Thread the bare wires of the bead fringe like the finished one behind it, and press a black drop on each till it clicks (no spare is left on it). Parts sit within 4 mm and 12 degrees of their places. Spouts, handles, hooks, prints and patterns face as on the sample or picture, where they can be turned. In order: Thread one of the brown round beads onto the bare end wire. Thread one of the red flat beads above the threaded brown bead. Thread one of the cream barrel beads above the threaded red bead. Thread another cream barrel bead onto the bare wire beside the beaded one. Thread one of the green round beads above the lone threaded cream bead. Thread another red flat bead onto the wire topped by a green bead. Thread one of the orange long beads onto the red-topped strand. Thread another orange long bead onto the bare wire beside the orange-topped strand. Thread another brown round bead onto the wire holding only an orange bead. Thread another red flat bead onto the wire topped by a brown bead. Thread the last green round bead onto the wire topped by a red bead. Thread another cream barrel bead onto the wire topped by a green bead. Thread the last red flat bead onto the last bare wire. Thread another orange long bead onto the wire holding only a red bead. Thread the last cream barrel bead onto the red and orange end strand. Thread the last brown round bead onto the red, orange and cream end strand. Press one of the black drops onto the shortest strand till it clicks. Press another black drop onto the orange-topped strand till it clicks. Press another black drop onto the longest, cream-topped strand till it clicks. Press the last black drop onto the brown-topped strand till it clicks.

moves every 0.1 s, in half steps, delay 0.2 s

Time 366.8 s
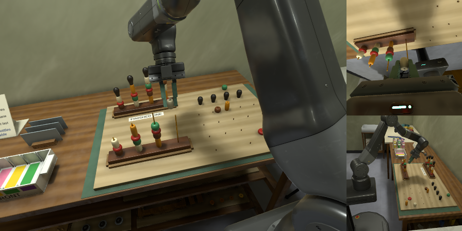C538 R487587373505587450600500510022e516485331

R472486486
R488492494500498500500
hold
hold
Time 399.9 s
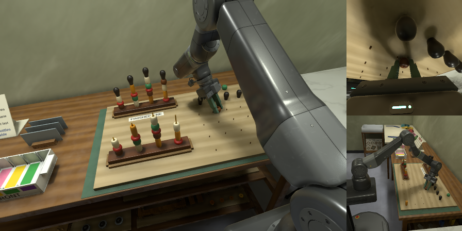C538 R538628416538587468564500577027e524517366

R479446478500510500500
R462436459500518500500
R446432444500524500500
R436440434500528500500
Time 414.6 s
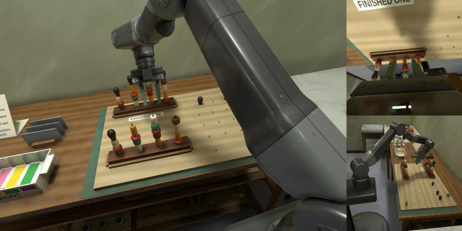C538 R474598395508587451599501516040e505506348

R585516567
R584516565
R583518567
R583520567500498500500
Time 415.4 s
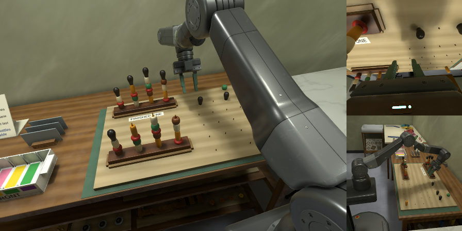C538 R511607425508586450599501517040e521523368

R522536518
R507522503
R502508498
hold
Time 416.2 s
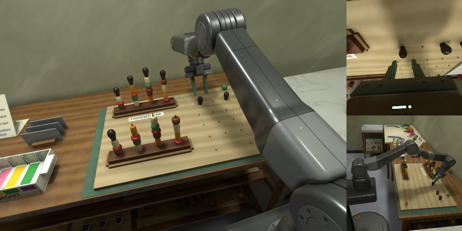C538 R521617433508587451598501517040e525535375

R497536497
R500530498
R502520498
R502508498502500500475
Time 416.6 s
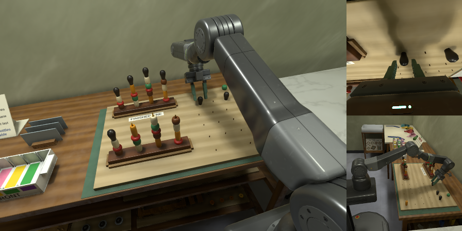C538 R520624433508586450598500517040e525538376

hold
hold
hold
hold
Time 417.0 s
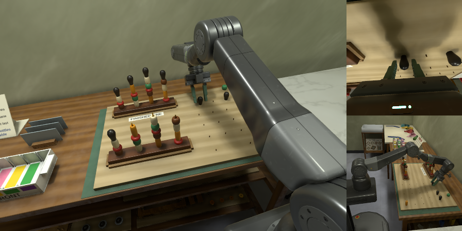C538 R520626433509587451598500517039e524539376

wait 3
R500484498
R497470495
R483454479
R469444462
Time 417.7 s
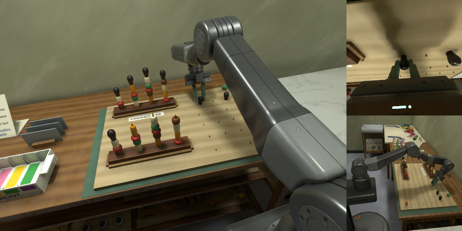C538 R520625433509587451598500517024e524539376

R453444445
R442452435
R437458430
R437462428
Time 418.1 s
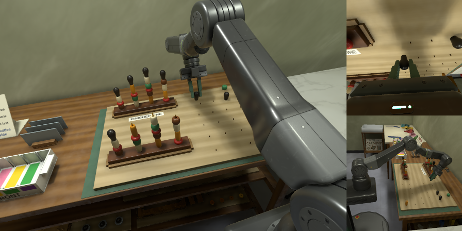C538 R514615426508587451598500517024e522526370

R437466428
R435466429
R435466429
R437466428
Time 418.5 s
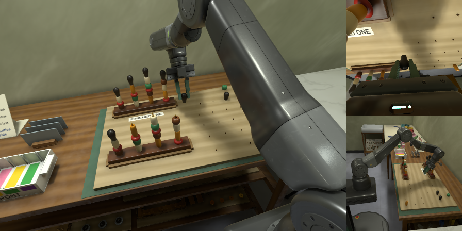C538 R500606411509587451598500517024e515512359

R436466426
R437466428
R437466428
R437466428
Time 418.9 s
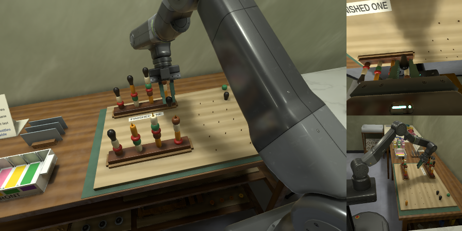C538 R485599395509587451598500518024e510503348

R436466426
R439468428
R442470433
R450472442
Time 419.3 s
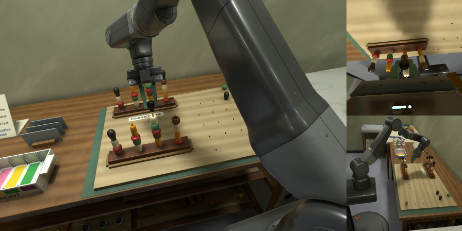C538 R470592380509587451598500518024e505496337

R466480458
R480486474
R491494488
hold
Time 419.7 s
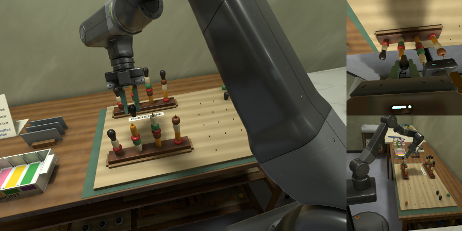C538 R459587367509587451598500517024e502492329

hold
R504498499
hold
hold
R505498485
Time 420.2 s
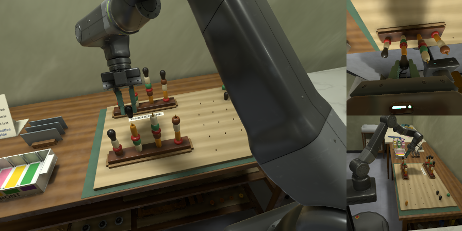C538 R458586366509587451598500517024e501492328

R508500472
R508502474
R506506482
R504508491498500500500
R501510496
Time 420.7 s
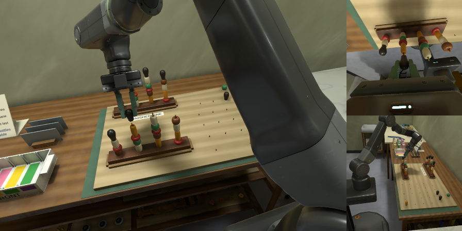C538 R459587362509587451598500517024e502490325

R502512500
R502512500
R502512498
R503514497
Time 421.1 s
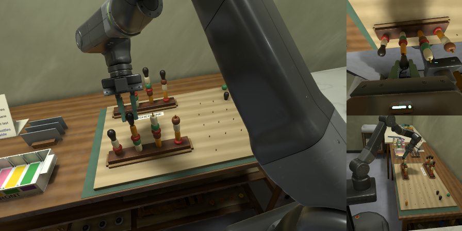C538 R459589361509586450598500517024e502490326

R503514497
R503516497
R503518497
hold
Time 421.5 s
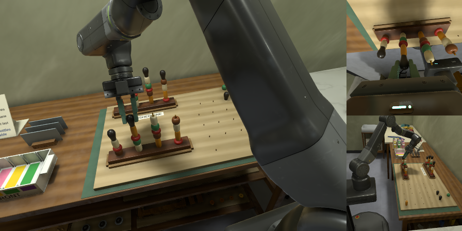C538 R459591361508586450598501517024e501491326

hold
hold
R504506499
R504500499502500500513
R504498499
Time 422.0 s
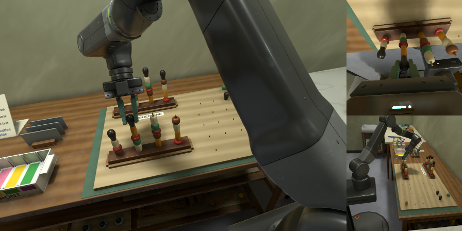C538 R459591361508586450598501517024e501491326

hold
hold
hold
hold
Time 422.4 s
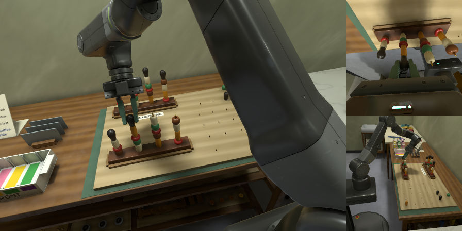C538 R459591361508587451598500517028e501491326

hold
hold
R500496500500498500503
R499484506
R500472516
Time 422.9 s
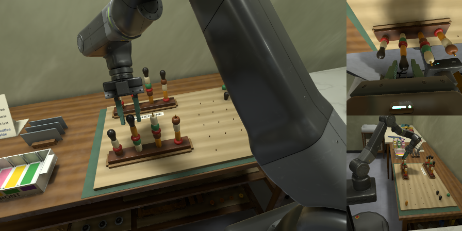C538 R459591361508587451598500517037e501491326

R506462536500502500500
R516462554
R542478566500502500500
R567498571
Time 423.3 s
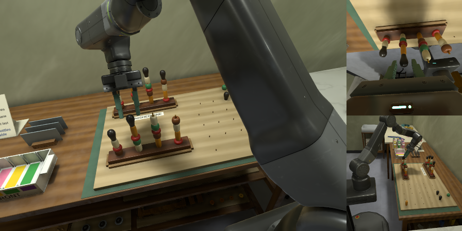C538 R459586365509587451598500518040e502491327

R583512569
R587516567
R588520564500500500500
R590524564
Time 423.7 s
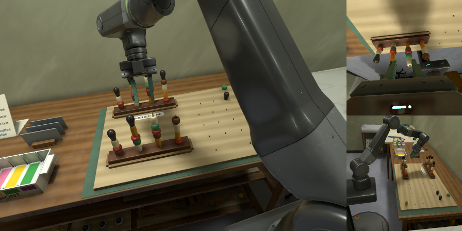C538 R471585380508587451599500517040e507493335

R590524564
R590524562
R588524562
R588524562
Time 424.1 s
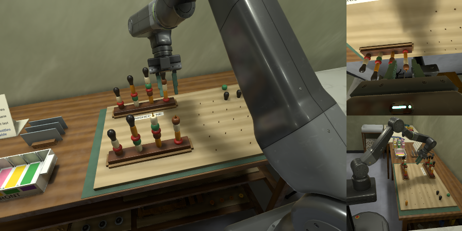C538 R491590395508586450599501517040e514497345

R588526562
R590524562
R590524562500498500500
R588526562
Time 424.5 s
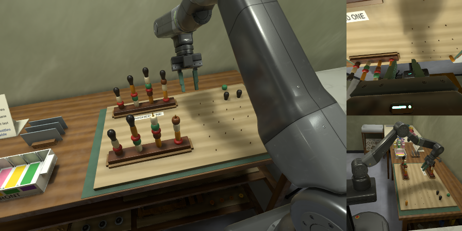C538 R510595409508586450599501517040e522504356

R587526560
R587526560
R585530561
R583534559502498500500
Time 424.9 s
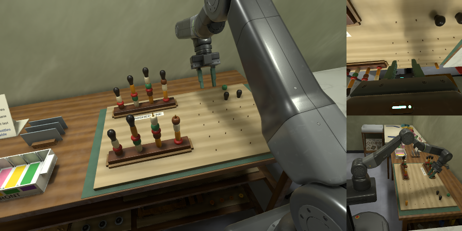C538 R529601422508586450598501517040e531514366

R575542553
R563548543
R536544525
R514532507
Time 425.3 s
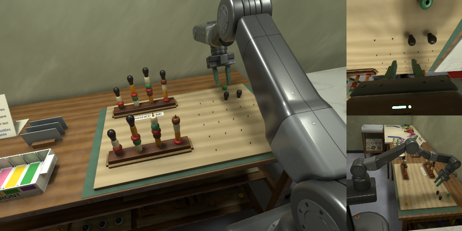C538 R547609436508587451598501518040e540530376

R502516500
hold
hold
hold
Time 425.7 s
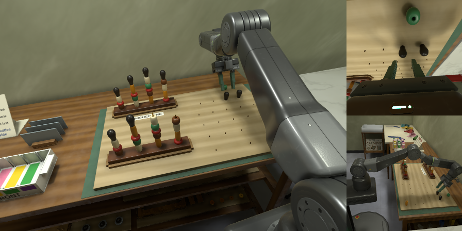C538 R553616439509587451598501518040e542538380

R497506497
R495522497
R495534497
R498538498
R500530498
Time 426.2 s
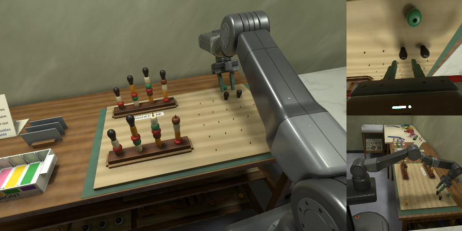C538 R552619439509587451598501518040e542539380

R500518498
R500506498500500500475
hold
hold
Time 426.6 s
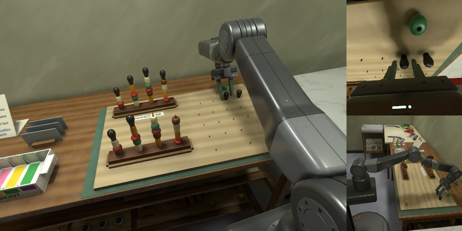C538 R552626439509587451598501518040e541543381

hold
hold
hold
hold
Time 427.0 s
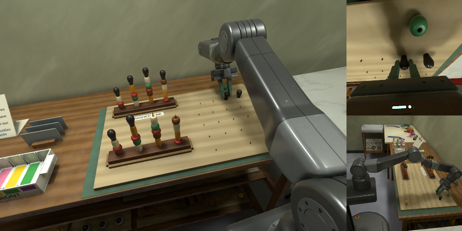C538 R552626439509586450598501518024e541543381

hold
R499484496
R496468493
R481452480
R463444463
R445442449
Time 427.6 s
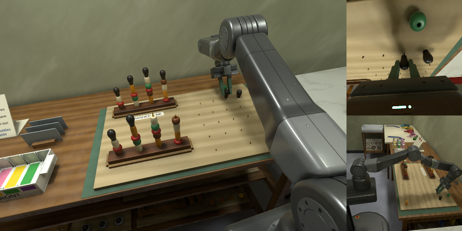C538 R551622438509587451598501518024e541540380

R435450439
R430456434
R427460432
R428462434
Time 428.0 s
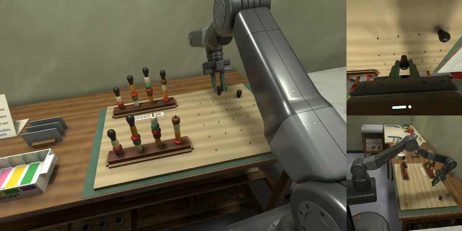C538 R539610427509587451598500518024e536523372

R430464434
R429464432
R429464432
R429464432
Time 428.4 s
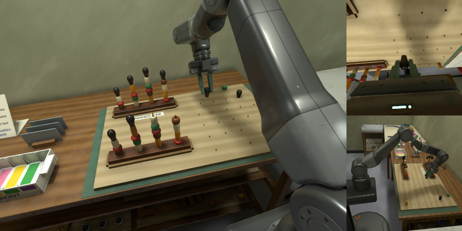C538 R523603413509587451598500518024e528509362

R429464432
R430464434
R430464434
R429464432
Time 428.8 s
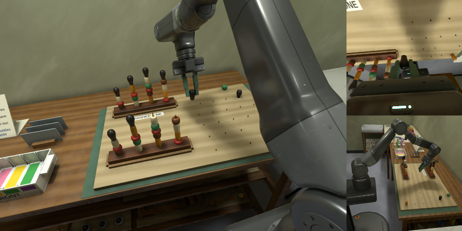C538 R507595398509587451598500518024e522498350

R429464432
R430464434
R430466434
R435468437
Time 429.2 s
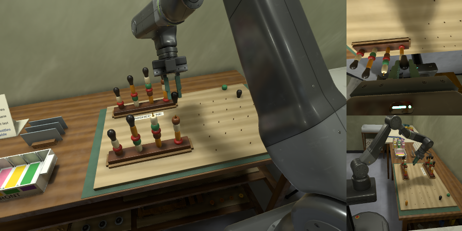C538 R491587384509587451598500518024e516491339

R445470445
R460478460
R476486475
R491494488
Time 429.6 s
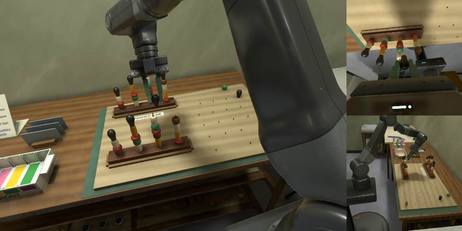C538 R477581371509587451598500518024e512486329

R499498496
R502498500
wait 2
R507500486
R508502474502500500500
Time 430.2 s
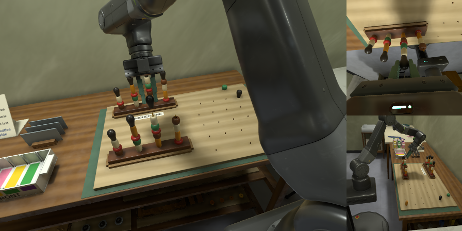C538 R475580369509586451598500518024e511486327

R506502474
R504504483
R502510491
R502512498
